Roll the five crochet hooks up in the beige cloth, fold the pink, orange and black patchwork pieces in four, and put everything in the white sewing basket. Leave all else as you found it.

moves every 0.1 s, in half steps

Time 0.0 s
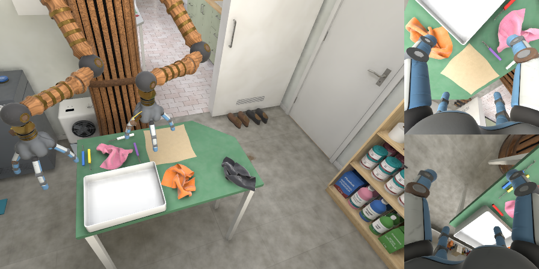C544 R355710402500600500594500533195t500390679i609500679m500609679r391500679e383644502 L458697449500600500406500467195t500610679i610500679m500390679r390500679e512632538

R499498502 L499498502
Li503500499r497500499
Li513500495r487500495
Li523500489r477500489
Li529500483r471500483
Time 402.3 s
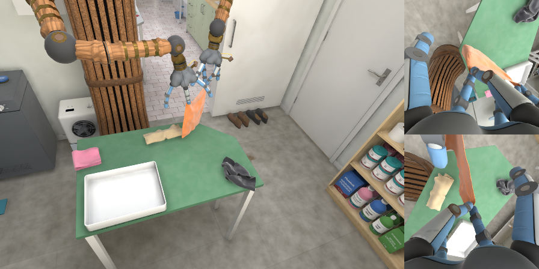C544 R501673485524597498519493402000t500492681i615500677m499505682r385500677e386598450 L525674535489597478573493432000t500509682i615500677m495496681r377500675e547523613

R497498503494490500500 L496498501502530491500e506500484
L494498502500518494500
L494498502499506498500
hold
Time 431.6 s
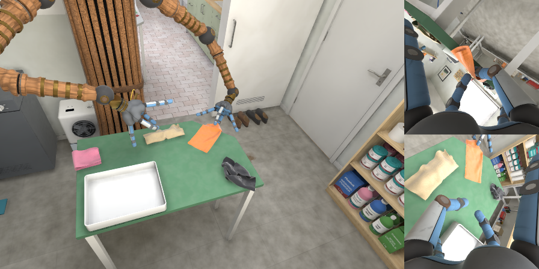C544 R461698463569570517541481411028t500476679i644500660m500524679r354500658e316612429 L549751530457536417516593532008t500513679i643500660m500486679r356500659e524644625

L499498502507500496500t500496500m500506500e511484503
L497500503505500497500t500495500m500506499e509492502
L500500506t500495500m500507501e503498497
L502502508t500494499m500508500e500504494
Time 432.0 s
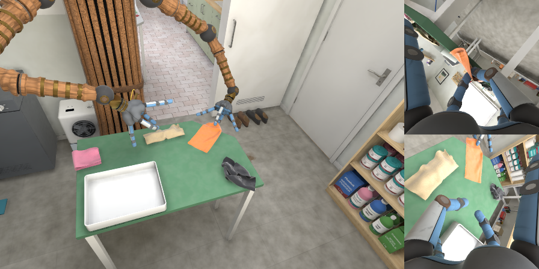C544 R461698463569570517541481411028t500476679i644500660m500524679r354500658e316612429 L549751531458540419518591536000t500509680i643500660m500489681r356500659e525641626

L499504504t500492500m500509499e500506492
L497502503t500491496i501500499m500515493r500500499
L497500503t500484490i498500502m500526486r503500503
L499500502t500480486i494500505m500535480r507500506
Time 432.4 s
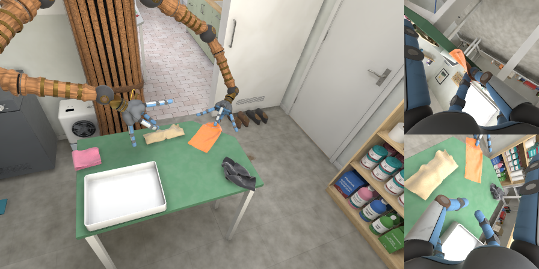C544 R461698463569570517541481411028t500476679i644500660m500524679r354500658e316612429 L550752531458540419518591536000t500508682i643500661m500489684r357500661e525642625

Li492500507r508500506
Li491500506r509500506
Li493500505r507500505
Li493500505r508500505
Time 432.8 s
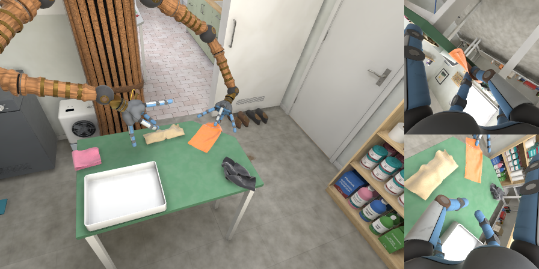C544 R461698463569570517541481411028t500476679i644500660m500524679r354500658e316612429 L550752531458540419518591536000t500510682i633500668m500492683r367500668e525642625

Li492500505r508500505
Li495500503
Li499500500r506500503
Li498500501r505500503
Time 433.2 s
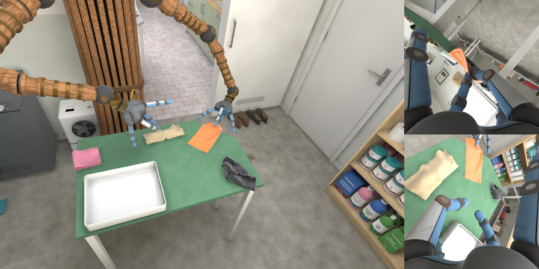C544 R461698463569570517541481411028t500476679i644500660m500524679r354500658e316612429 L550752531458540419518591536000t500510682i626500673m500492683r376500673e525642625

L497494503502500499500i496500502r505500502
L496488507506500500500i495500503r504500502
L497482511513504501500
L497478513518506499500i497500501r503500501
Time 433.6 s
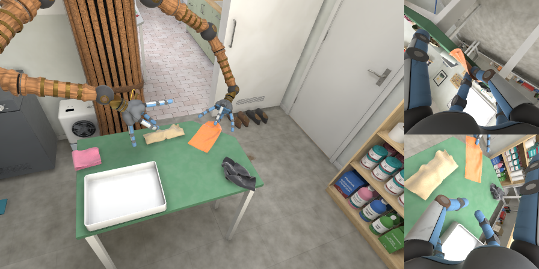C544 R461698463569570517541481411028t500476679i644500660m500524679r354500658e316612429 L550751532458543420518590539000t500510682i622500675m500492683r381500676e527637627

L500476515521506501500i499500500e525452510
L498474515521506501500i499500500r503500501e523458508
L498472515521506501500i497500501e519454509
L496472516522506498500e521450509
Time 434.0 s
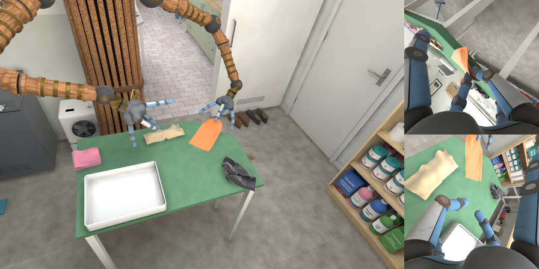C544 R461698463569570517541481411028t500476679i644500660m500524679r354500658e316612429 L549746536454556431520582554000t500510682i620500675m500492683r384500677e532626631

L493472514519502495500i496500501e522444511
L490470515517500493500
L490470515514500492500
L490470515514498492500
